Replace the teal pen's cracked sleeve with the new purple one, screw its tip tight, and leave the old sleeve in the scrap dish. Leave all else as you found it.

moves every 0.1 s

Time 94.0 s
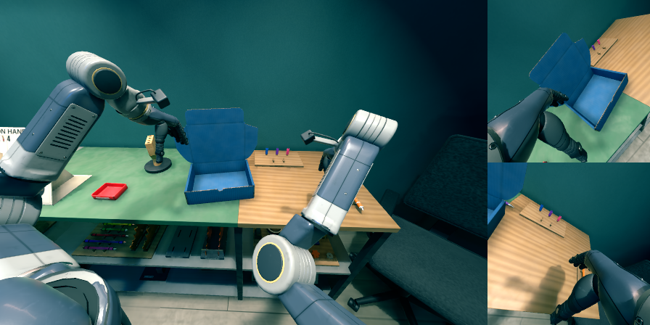C533 R566583350500600500532500595096t515488623i521606624m504606625r487607622l472604602e519582286 L448560359500600500468500405096t515512623i521394624m504394625r487393622l472396602e392557297 E518533

R501499499 L501499499
R501498499 L501498499
R501495498e500495500 L501494498e500495500
R500490498e500490500 L501489498e500490500
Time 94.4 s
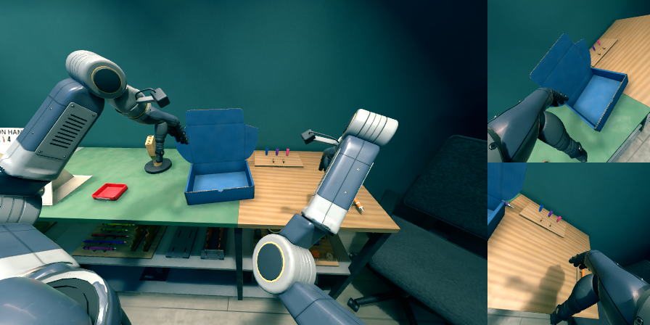C533 R566582350500600500532500595096t515488623i521606624m504606625r487607622l472604602e519583286 L448559359500600500468500405096t515512623i521394624m504394625r487393622l472396602e392558297 E518533

R500484499e500485500 L500484498e500486500
R501480499e501481501 L500480498e501482501
R501476499e502479501 L501476499e502479502
R501476498e501478501 L501476499e502478502
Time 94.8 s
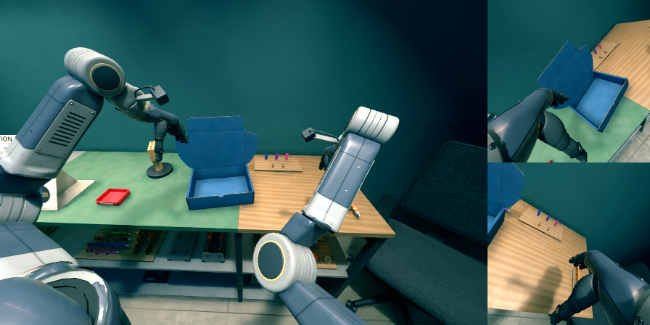C533 R566581351500600500532500595096t515488623i521606624m504606625r487607622l472604602e520583287 L448558359500600500468500405096t515512623i521394624m504394625r487393622l472396602e392557297 E518533

R501479498e500479500 L501478499e501480501
R500481499e500481500 L500480498e500481501
R500480499e500481500 L500480498e500481500
R500481499e501482500 L500481499e500482500
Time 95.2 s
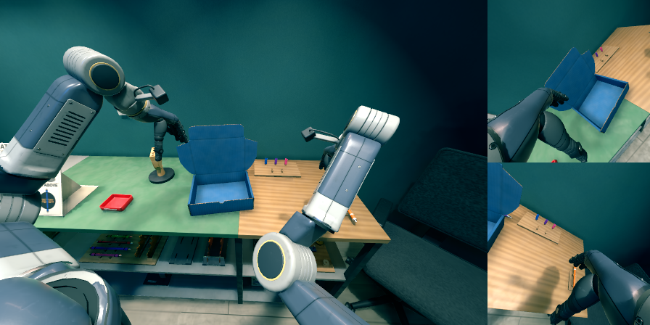C533 R566581350500600500532500595096t515488623i521606624m504606625r487607622l472604602e520582287 L448558359500600500468500405096t515512623i521394624m504394625r487393622l472396602e392557297 E518533

R501480498e501481500 L501480499e501481501
R501479498e500479500 L501478499e501480501
R501480499e500480500 L501479498e501480501
R500480499e501480500 L501479498e500481501
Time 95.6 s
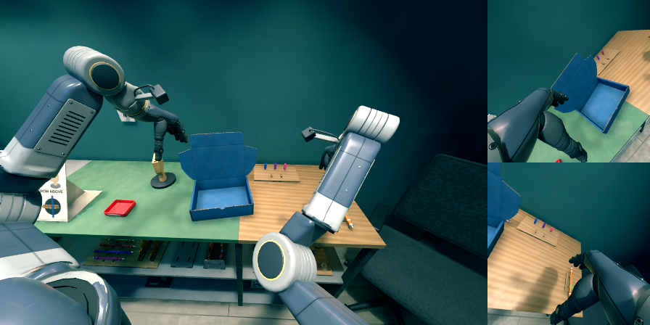C533 R566581351500600500532500595096t515488623i521606624m504606625r487607622l472604602e520582287 L448558359500600500468499405096t515512623i521394624m504394625r487393622l472396602e392557297 E518533

R501479498e501479500 L501479498e500480501
R501478498e500479500 L501478499e500479500
R501480499e500480500 L501480499e500480500
R501479499e501480500 L501479498e501480501
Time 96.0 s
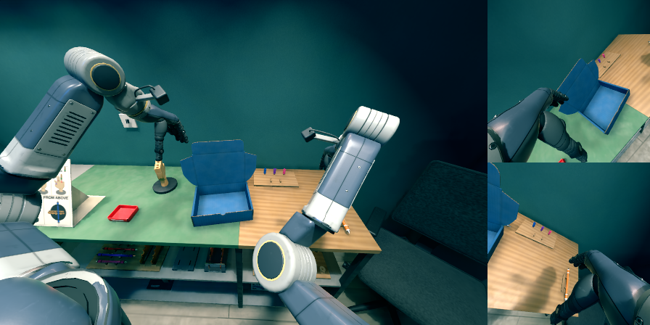C533 R566581350500600500532500595096t515488623i521606624m504606625r487607622l472604602e520581287 L448558359500600500468500405096t515512623i521394624m504394625r487393622l472396602e392556297 E518533

R500479499e501479500 L500478498e500480501
R500477498e500478500 L501477498e501479501
R501479498e500480500 L501479499e500480501
R501479498e501479500 L501478499e500479501
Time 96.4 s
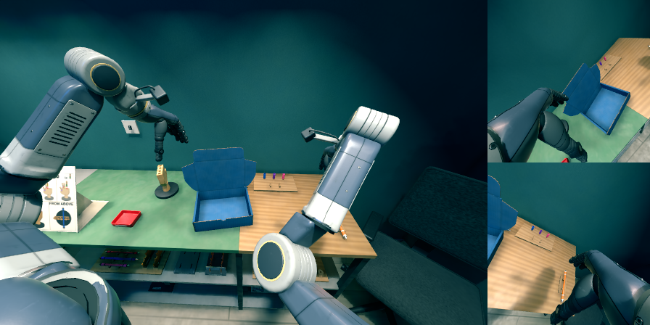C533 R566581350500600500532500595096t515488623i521606624m504606625r487607622l472604602e520583287 L448558359500600500468500405096t515512623i521394624m504394625r487393622l472396602e392558297 E518533

R501478499e500478500 L501477498e500478500
R501479499e500479500 L501479498e500480500
R501483498e500483499 L500483498e500483500
R501488498e500488499 L500488499e499488500
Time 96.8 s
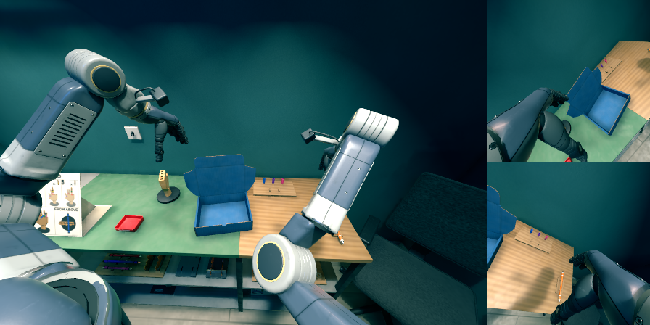C533 R566582350500600500532500595096t515488623i521606624m504606625r487607622l472604602e520583286 L448559359500600500468500405096t515512623i521394624m504394625r487393622l472396602e392558297 E518533

R500493499e500493499 L501493499e500493500
R500498499
L501499498
hold
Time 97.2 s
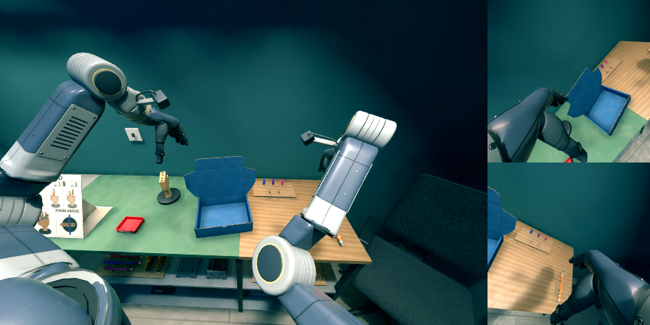C533 R566583350500600500532500595096t515488623i521606624m504606625r487607622l472604602e519583286 L448560359500600500468499405096t515512623i521394624m504394625r487393622l472396602e392557296 E518533

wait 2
Rr500499500
Ri501500500m501500500r500482501l500495503
Ri502500500r501452490l503467506
Ri502500500m502500500r502438461l507440489
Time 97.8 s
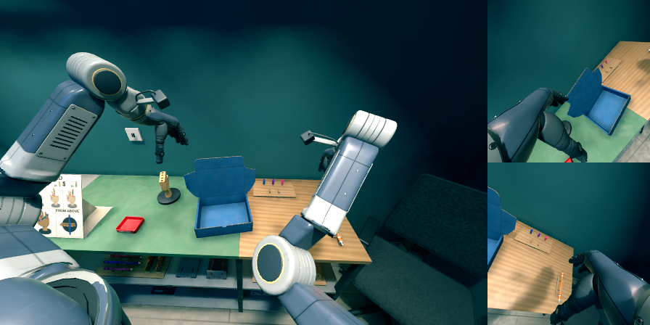C533 R566583350500600500532500595096t515488623i522605624m505606625r488584622l473594607e519583286 L448560359500600500468500405096t515512623i521394624m504394625r487393622l472396602e392557296 E518533

Rr502457449l507443460
Rr501483462l502471455
Rr501498481
Rl500501489
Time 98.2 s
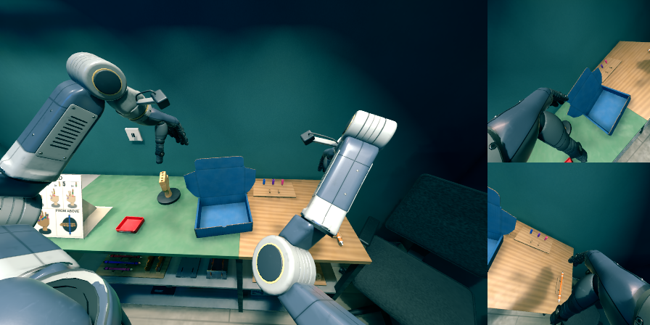C533 R566583350500600500532500595096t515488623i523606624m506606625r490540571l478539564e519583286 L448560359500600500468500405096t515512623i521394624m504394625r487393622l472396602e392557296 E518533

Rr500500495l501500495
Rr500500498l501500497 Li499500500m500505500r500501500
Li497500500m500529496r500518501l500505503
Li496500500m501553477r500547490l503533506
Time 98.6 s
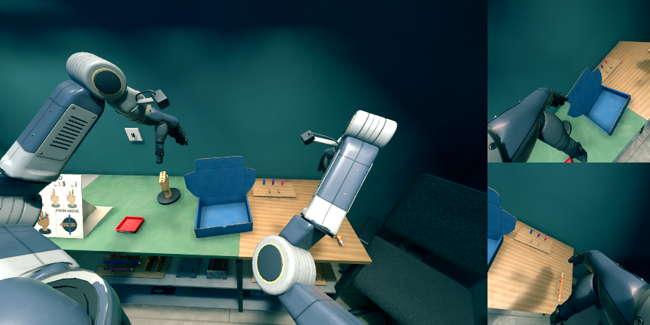C533 R566583350500600500532500595096t515488623i523606624m506606625r490540566l479539560e519583286 L448560359500600500468500405096t515512623i521394624m504397625r488394622l472396602e392557296 E518533

Li495500500m502552460r502562461l507560489
Lm502531456r503544450l507557460
Lm501511472r502518458l502529455
Ll501505470
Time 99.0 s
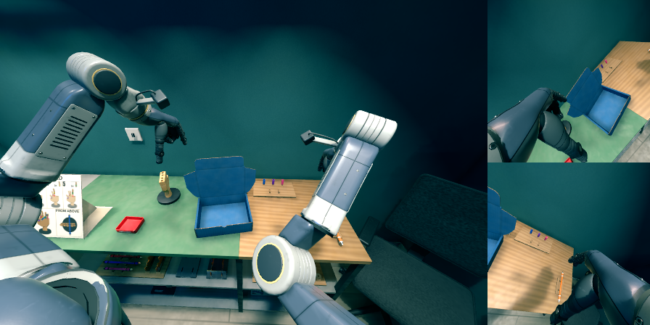C533 R566583350500600500532500595096t515488623i523606624m506606625r490540566l479539560e519583286 L448560359500600500468500405072t515512623i515395624m506456578r490460574l478463571e392557296 E518533

Lm500500496l500499492
Lr500500497l501500496
Ll501500498
hold
Ll500500499
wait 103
R502499498
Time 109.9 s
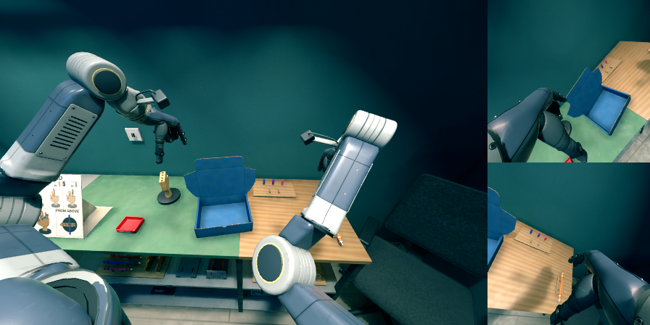C533 R566583350500600500532500595096t515488623i523606624m506606625r490540566l479539560e519583286 L448560359500600500468500405072t515512623i515395624m506456574r490460566l478461560e392557296 E518533

R504497498501501500500
R508495499502502499500
R513491499504503498500e509504504
R518487498506505497500e514508505
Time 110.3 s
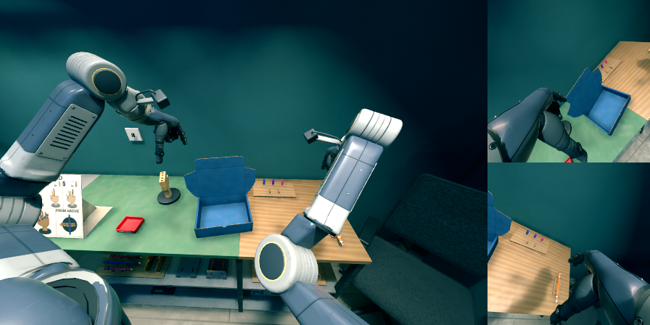C533 R568581351501600502534498594096t515488623i523606624m506606625r490540566l479539560e521583287 L448560359500600500468500405072t515512623i515395624m506456574r490460566l478461560e392557297 E518533

R522484498507506496500e517507506
R525481497508507495500e519507506
R528478496509508495500e524509507
R530475495510508494500e528510507
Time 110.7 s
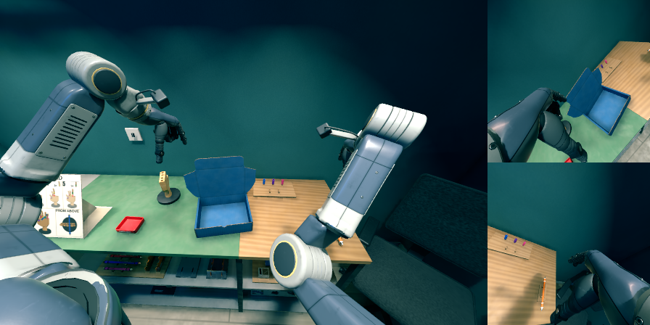C533 R580572350510598514544483588096t515488623i523606624m506606625r490540566l479539560e530587290 L448560359500600500468500405072t515512623i515395624m506456574r490460566l478461560e392557297 E518533

R530473493511508492500e532510506
R529472491512508491500e534512504
R527472490512507490500e537513502
R524473489512506489500e540512500
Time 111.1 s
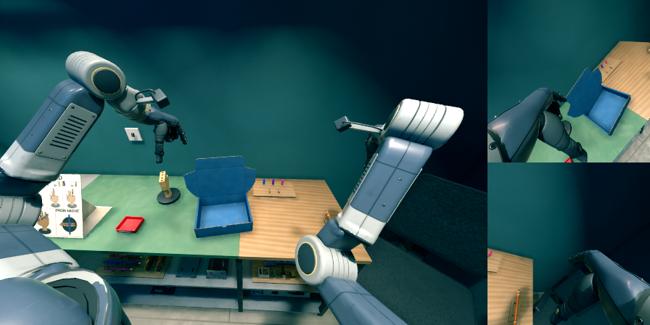C533 R592561348524593527550465579096t515488623i523606624m506606625r490540566l479539560e545592291 L448560359500600500468500405072t515512623i515395624m506456574r490460566l478461560e392557296 E518533

R520475489511505489500e542514497
R515479490510504488500e543514493
R511484490508502488500e545516489
R506490491507500488500e544515486
